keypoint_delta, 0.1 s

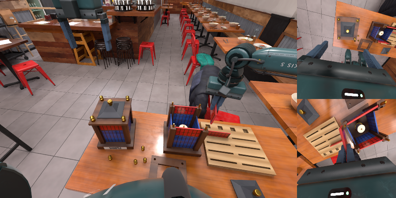R 266 351 347, 0 100 0, -93 0 37, 5. L -183 129 402, 0 100 0, 99 0 -17, 110. Base. Camera 640, 0 66 75, 100 0 0

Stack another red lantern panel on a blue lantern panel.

R490500512496500504504500496 L500500500 B500500500
